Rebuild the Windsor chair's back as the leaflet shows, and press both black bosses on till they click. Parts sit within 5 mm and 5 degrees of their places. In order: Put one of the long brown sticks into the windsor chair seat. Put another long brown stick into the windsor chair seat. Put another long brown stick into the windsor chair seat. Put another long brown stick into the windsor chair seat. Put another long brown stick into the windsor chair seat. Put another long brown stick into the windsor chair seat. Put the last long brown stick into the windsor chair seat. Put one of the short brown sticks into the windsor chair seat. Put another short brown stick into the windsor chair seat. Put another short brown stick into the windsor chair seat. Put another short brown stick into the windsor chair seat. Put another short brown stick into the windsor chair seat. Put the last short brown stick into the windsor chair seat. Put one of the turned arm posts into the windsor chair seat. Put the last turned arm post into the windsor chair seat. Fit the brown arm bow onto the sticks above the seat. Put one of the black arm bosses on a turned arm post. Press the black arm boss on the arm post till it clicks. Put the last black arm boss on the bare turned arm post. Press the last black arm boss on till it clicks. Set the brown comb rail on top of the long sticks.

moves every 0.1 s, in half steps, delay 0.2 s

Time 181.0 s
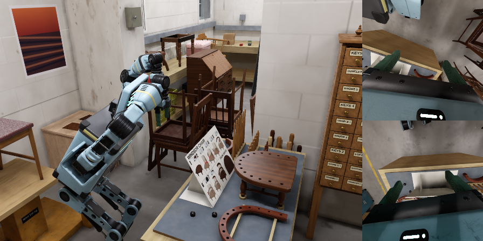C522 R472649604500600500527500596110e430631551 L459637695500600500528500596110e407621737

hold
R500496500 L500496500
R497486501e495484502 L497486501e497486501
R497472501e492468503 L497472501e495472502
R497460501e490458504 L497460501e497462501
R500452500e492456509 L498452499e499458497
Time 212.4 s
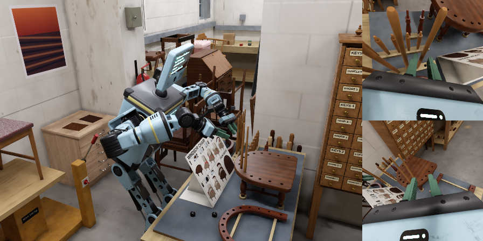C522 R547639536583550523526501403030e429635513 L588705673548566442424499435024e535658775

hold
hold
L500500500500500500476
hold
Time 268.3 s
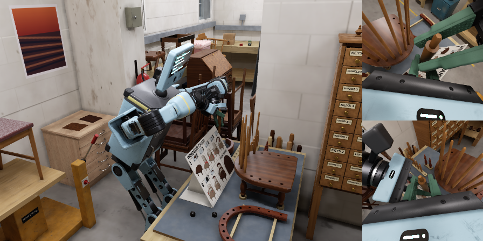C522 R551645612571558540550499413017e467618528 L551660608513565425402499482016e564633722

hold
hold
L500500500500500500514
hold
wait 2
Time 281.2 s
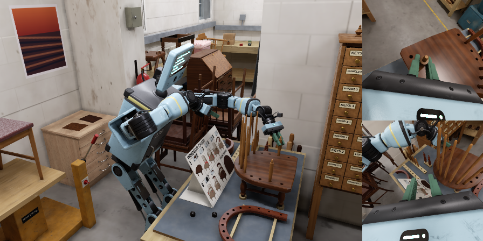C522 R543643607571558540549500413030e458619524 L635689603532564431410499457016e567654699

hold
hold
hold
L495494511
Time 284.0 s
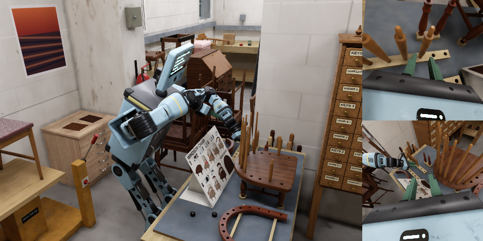C522 R543643607571558540549500413030e458619524 L608730671553566446429499429030e547664763

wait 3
L512510488e513500484
L525520476501498498500e524506469
L530524471
L525524476
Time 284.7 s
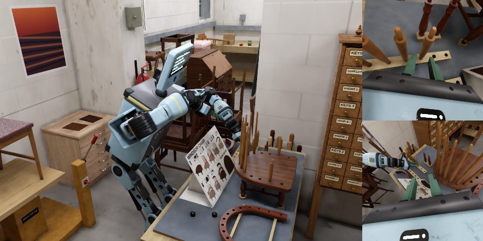C522 R543643607571558540549500413030e458619524 L611732668553566447429500429030e549664760

L514514487
L504504495
hold
L500500500500500500470
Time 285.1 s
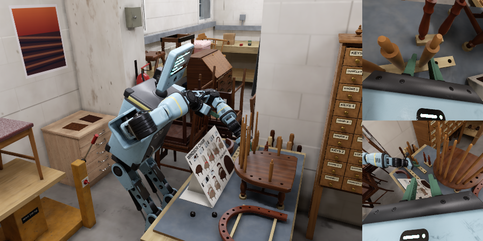C522 R543643607571558540549500413030e458619524 L614735665554566447430500429030e552666756

L500500500
hold
hold
hold
hold
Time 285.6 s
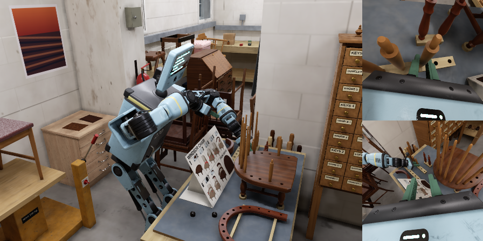C522 R543643607571558540549500413030e458619524 L614735665554566447430500429016e552667756

L500476500
L497450501
L491428501501502498500
L481416499500504500500
L470406498500506500500e485456524
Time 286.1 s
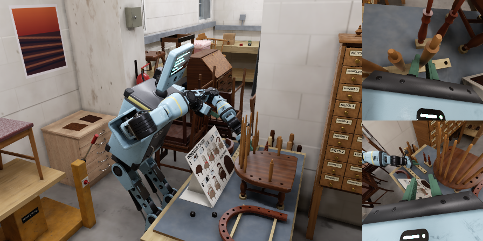C522 R543643607571558540549500413030e458619524 L614728665554566447430500429016e551664757

L461404499500508500500e482456527
L456404497500510500500e480464526
L450408494502512501500e483468521
L448406489502514501500
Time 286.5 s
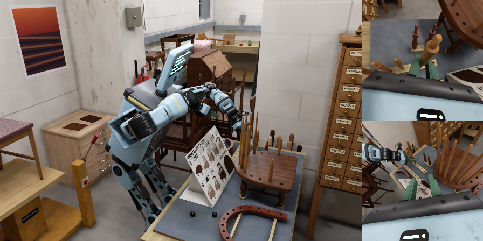C522 R543644607571558540549500413030e458619524 L607707664551565444426500432016e548655762

L447410482500514500500
L445410477500516500500
L444412474500520500500
L441414471500520500500
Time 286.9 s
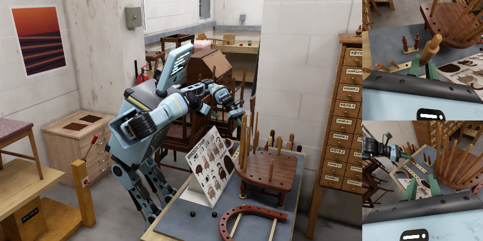C522 R543643607571558540549500413030e458619524 L596686661545565439420500440016e545649766

L440416468499520502500
L438422461499522502500e511462479
L436432451500520500500
L437450439500518500500
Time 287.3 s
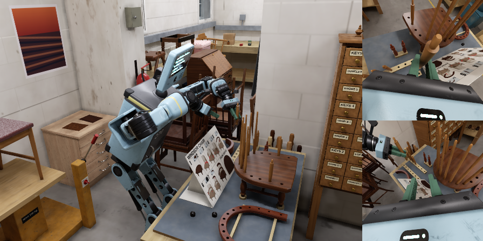C522 R543643607571558540549500413030e458619524 L583667654535565433412499453016e545644765

L441472429500518500500
L447486421500516500500
L450498418500514500500e534470430
L451504416498512499500
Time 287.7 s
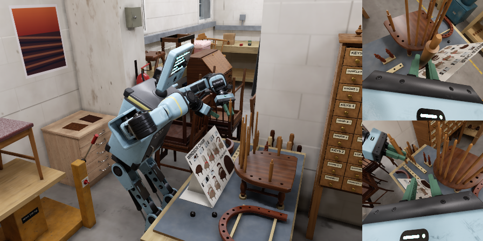C522 R543644607571558540549500413030e458619524 L569658640525565429406500466016e551636756

L450504418498512499500
L450504418500514500500
L451504421499514502500e520482417
L461504433499510502500e513482434
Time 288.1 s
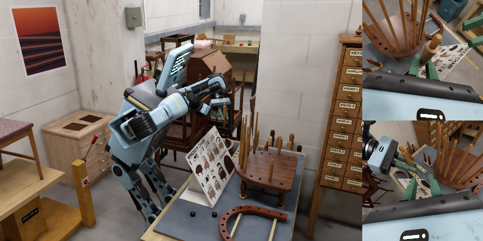C522 R543643607571558540549500413030e458619524 L557658619517565426403500477016e560630735

L472502453498506499500
L484500476
L496500494500502500500
hold
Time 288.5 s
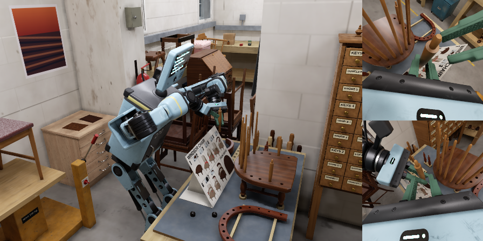C522 R543643607571558540549500413030e458619524 L551659608513565425402499482016e562627724

hold
hold
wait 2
R517502511
R533502520
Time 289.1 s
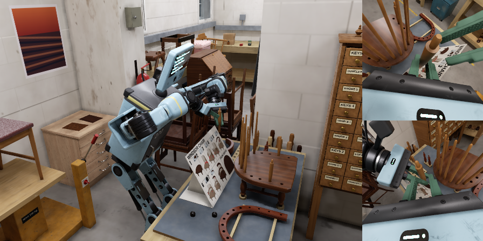C522 R543643607571558540549500413030e458619524 L551659607513565425402499483016e562627723

R539504525500498500500
R536502524 L500500500
R520502515
R505500504
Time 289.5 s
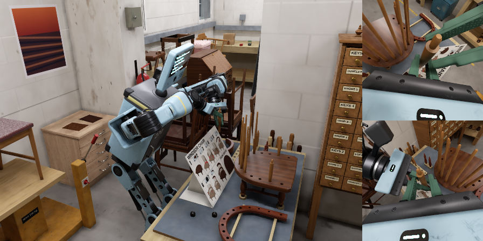C522 R549644610571558540549500413030e464618527 L551659608513565425402499483016e562627723

hold
R500498500500500500470
R500500500
hold
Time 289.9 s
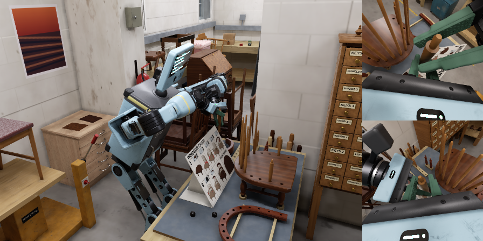C522 R551644612571558541550500413030e467618528 L551659607513565425402499483016e562627723

hold
hold
R500500500
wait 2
L500500500500500500514
hold
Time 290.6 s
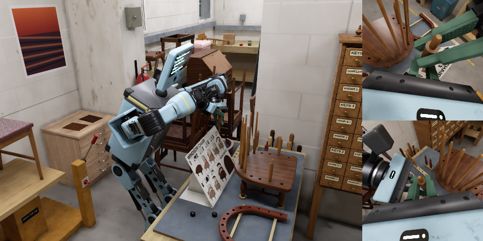C522 R551644612571558540550500413017e467618528 L551659607513565425402499483016e562627723

hold
hold
L499500513
L494500534
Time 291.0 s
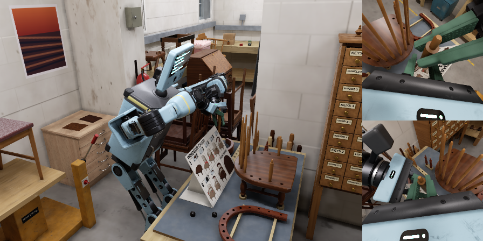C522 R551644612571558541550500413017e467618528 L551659607513565425402499483030e562627723

L498500560500496500500
L510502578500492500500
L526506587500486500500e474516591
L544508590500478500500e467518593
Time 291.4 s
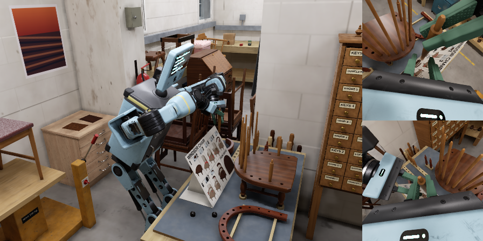C522 R551644612571558541550500413017e467618528 L551659617514565425402499481030e561629730

R497500488500502500500e487496495 L557508591500474500500e464526591
R491498466500504500500 L561508593500474500500e458530589
R483498438500506500500 L560510590500474500500e456532579
R476498414500510500500 L560508590500472500500e453532571
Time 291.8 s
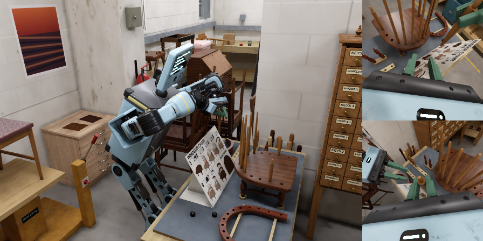C522 R551644610571558540549500413017e466618528 L561660637526565428406499465030e554633750

R470496401500512500500 L560508590500472500500e450532568
R469498398500512500500 L559508592500474500500e448534563
R474498398500510500500 L561514591500474500500e450534553
R482502395500508500500 L563520587502474501500e453530545
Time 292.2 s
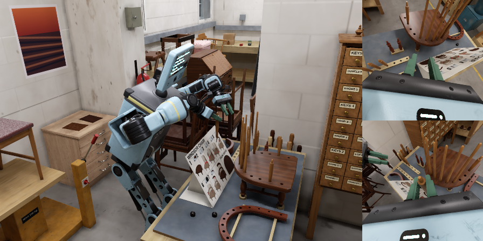C522 R545643591574558535542500409017e453623520 L573662658540564435415499447030e543641767

R498504397 L565534577502478501500
R522510403499496502500 L566550565500482500500
R540512421499490502500 L565568547500488500500
R546512443500488500500 L563580526500492500500
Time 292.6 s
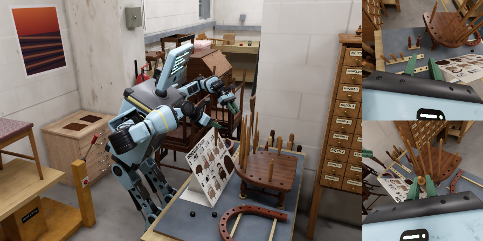C522 R543644569575557532539500408017e438631515 L587669677551565443426499433030e532648777

R552516455499486497500 L561588515
R564526456498484499500 L557590509
R574536458500486500500e560512508 L552590505
R580550464500490500500 L548588501
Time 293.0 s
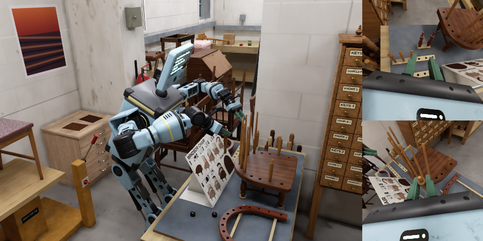C522 R556648555571558541550500413017e446637514 L601689683554565446430499429030e531652778

R582558471 L541586496500500500500
R581564478 L533582490e533506473
R578568481499500497500 L524572489
R576568484 L520556489
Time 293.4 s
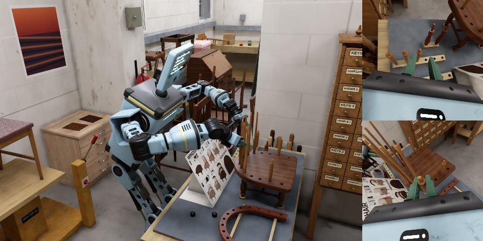C522 R572658549568558544554501416017e457640516 L610706683554565446430499429030e536654775

R570560495 L511542494
R560548508 L505516498
R549536518
R538528523
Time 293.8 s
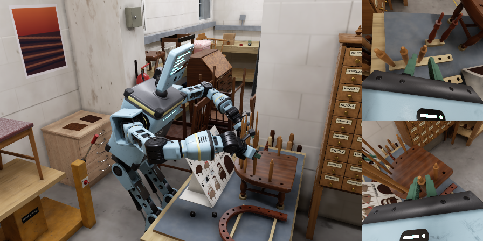C522 R589673548569557545554500416017e475648523 L613717681554565446430500429030e541656770

R525518517 L500500500
R512508507
hold
hold
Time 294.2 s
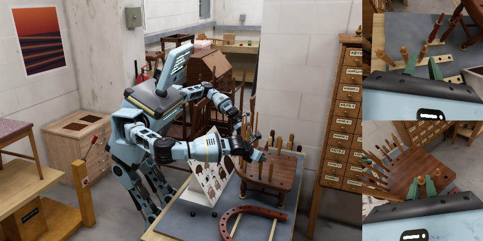C522 R595677551569557544554500416017e480650527 L613717681554565447430500429030e541656770

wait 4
R500502500499500502500
R501506503
R503508503499500502500
R502512501
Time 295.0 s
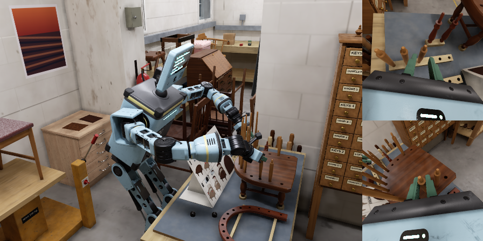C522 R595678551569558544554500416017e480650527 L613717681554565446430500429030e541656770

R500512500
R500512500
R500510500
R500510500
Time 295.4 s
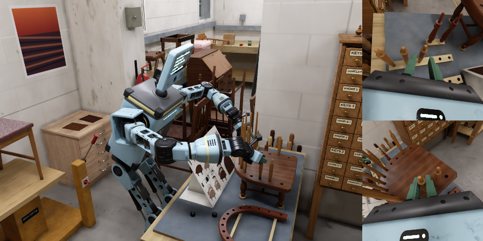C522 R595680551568558544554500416017e481651527 L613717681554565446430500429030e541656770

R500512500
R500512500
R500512500
R500510500
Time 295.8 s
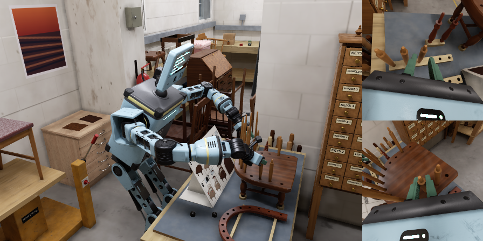C522 R595682551568558544554500416017e481652527 L613717681554565446430500429030e541656770

R500510500
R500510500
R500508500
hold
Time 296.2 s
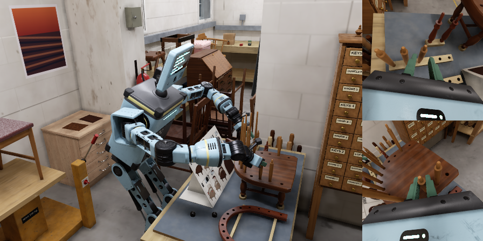C522 R595685551568558544554500416017e481654527 L613717681554565446430500429030e541656770

hold
L512510488
L524520475
L530524471
L526522474
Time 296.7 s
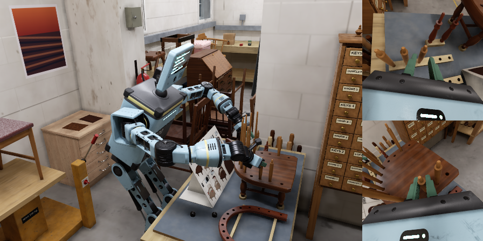C522 R595685551569558544554500416017e481654527 L614718681554565446430500429030e543656769

R500504500499500502500 L515514485
hold
hold
R500504500500500500514 L500498500501500503470
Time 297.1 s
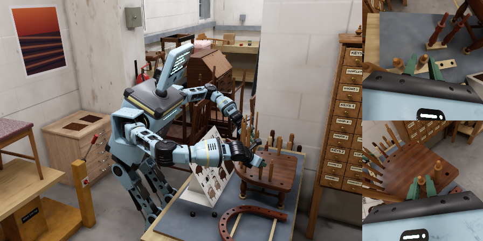C522 R595685551568558544554500416017e481654527 L619723675554565446429500429030e548658762

hold
L501500498500500500500
hold
hold
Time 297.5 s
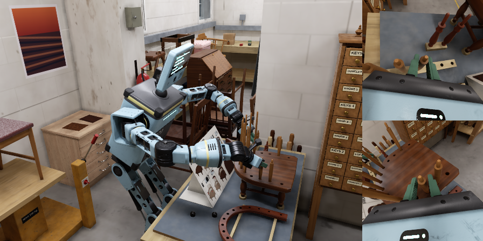C522 R595686551568558544554500416031e481654527 L620722675553566447430499429017e548658762

R500500500
hold
hold
R483492489 L500480500
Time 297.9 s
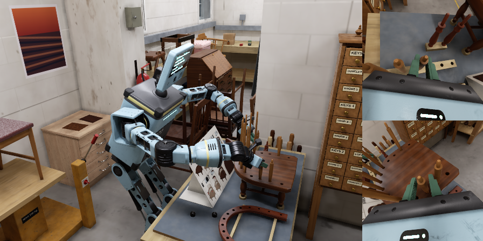C522 R595685552568558544554500416031e481654527 L619722675553566447430500429016e548658762

R462480477 L500454500e494478508
R443462476500502500500 L500430500e494466508
R431450484500504500500e431464462 L498420499500502500500e491470511
R427438497500508500500e423456465 L499410497500504500500e492474509
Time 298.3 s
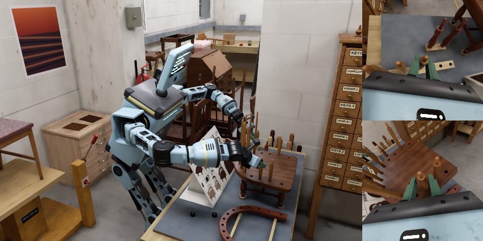C522 R590682548569558543554500416031e473652523 L620716675553566447430499429016e547654764

R426430510500510500500e423452472 L499402493500506500500
R425430518502510501500 L497400488502508501500
R423430522503508499500 L496400483501510498500
R422436530500504500500 L500412465500516500500
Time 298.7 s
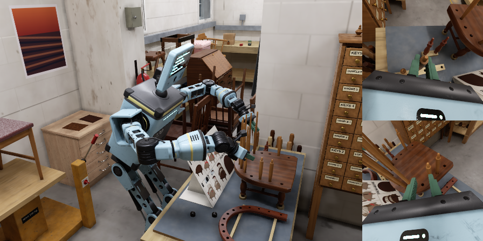C522 R574669548572558539548500412031e457642516 L619695674551566445427499431016e546648765

R423440539500502500500 L501424442500522500500
R423448548 L503454416500526500500
R426456556501496503500 L507482401500530500500
R430458568501492503500e463482500 L508496393500532500500e549492419
